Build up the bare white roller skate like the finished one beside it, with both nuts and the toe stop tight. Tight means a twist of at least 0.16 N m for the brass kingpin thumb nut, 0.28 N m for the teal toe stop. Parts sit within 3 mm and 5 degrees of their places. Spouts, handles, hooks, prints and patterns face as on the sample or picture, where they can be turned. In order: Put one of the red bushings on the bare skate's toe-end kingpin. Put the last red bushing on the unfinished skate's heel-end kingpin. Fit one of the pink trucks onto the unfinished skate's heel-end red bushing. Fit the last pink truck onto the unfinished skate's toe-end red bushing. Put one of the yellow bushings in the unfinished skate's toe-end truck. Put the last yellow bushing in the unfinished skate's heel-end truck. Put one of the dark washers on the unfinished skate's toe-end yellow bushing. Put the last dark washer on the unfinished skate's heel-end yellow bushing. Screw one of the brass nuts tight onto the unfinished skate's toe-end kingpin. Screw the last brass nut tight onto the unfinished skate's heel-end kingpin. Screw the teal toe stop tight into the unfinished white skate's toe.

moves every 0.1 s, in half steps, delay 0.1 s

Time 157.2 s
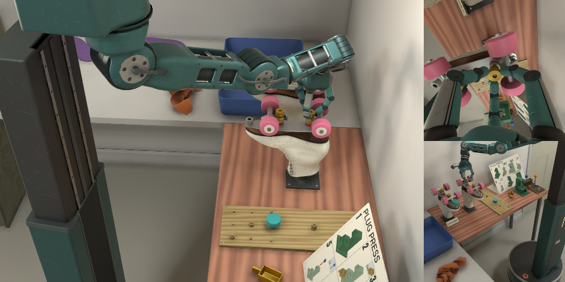C540 R572744578500600500559500419026t500480651i518511651m481511652e526679530

hold
R500502500500502500500t500499501i498499501m503498500
R500502500500504500500t500497501
R500502500500506500500i498499501m503498501
R500504500500510500500t500499500i499500500m501500500
R500504500500534500500t500511496i487493493m513492493
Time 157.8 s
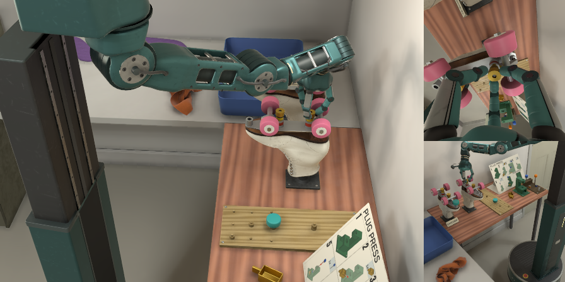C540 R572744578500600500555500416026t500477652i517510652m482510653e525681530

R500502500500560500500t500522490i475485483m525485483
R498502501502586499500t500527485i468482475m533481474
R498500501500604497500m532482475
R497500500499614498500t500524486i470483477
R497498500500614500500m532482476
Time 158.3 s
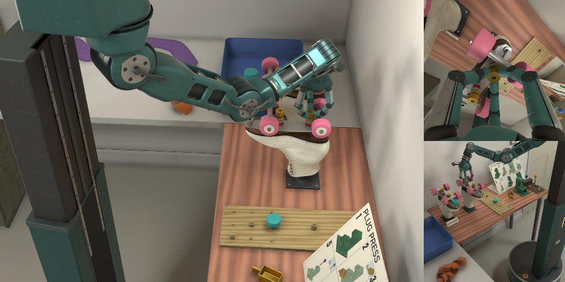C540 R572745577500600499483499401019t500481651i515509651m485509651e514699526

R500500503502602499500
R500500503502582499500
R501498502500550497500
hold
hold
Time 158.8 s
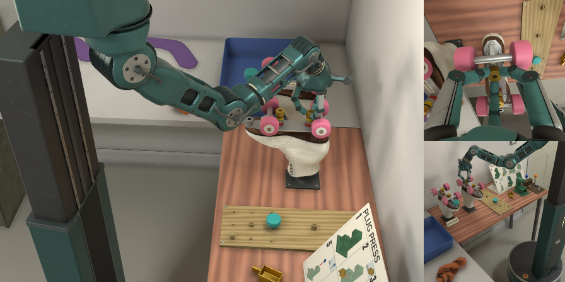C540 R572745578501600500432500427019t500483651i516509651m485509651e508704527

hold
Rt500512494i483490491m517491491
R500496500t500501500i499500500m501500500
Rt500499500i501500500m499500500
R500494500t500499500m499501500
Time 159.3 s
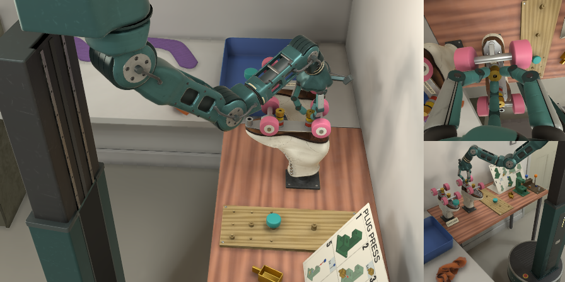C540 R572744578501600500432500427023t500481651i518510652m483510652e508703527

R500484500t500498499i501500499m499501499
R499474496t500498499i501501499m499501499
R487466477500494500500t500490500i508504500m492505500
R471466454498486501500t500488501i510506501m489506501
R456482428500476503500t500489501i509505501m490506501
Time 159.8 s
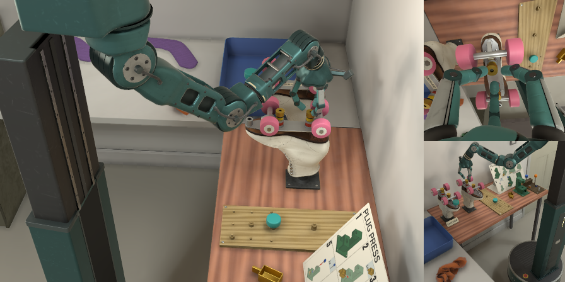C540 R570738573501600500435501424038t500472651i524514652m477513651e508705525

R449506413500472503500t500494501
R448536408498476501500
R455558416498482501500t500499501
R459578428500488503500i501501500
R466588438
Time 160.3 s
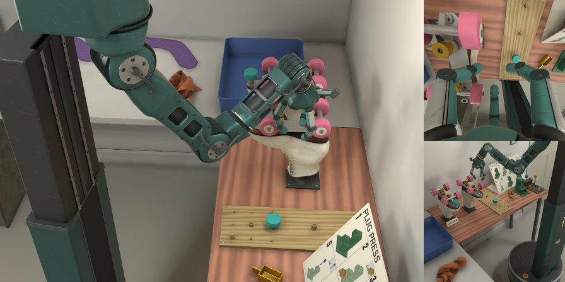C540 R558747552500600500450500413051t500466652i529517652m471517652e496719510

R468596443500500500500
R471596447
R472598448500504500500
R476598450500506500500
R475598451500506500500
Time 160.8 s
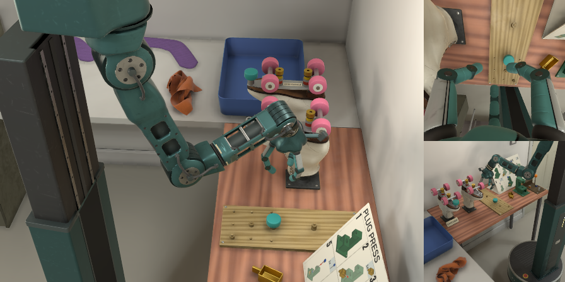C540 R550772538500600500448500414051t500466653i530517652m471517652e481726499

R477594454500506500500
R479582460499506498500
R481570466499506498500
R486552475500506500500
R491536482500504500500
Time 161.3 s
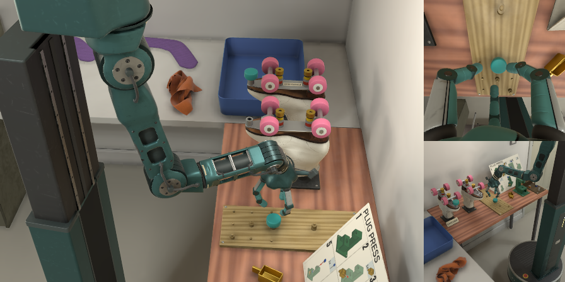C540 R545792529500600500444500417051t500466653i530517652m471517652e473728494

R495520491
R496512495
hold
hold
hold
R499512498
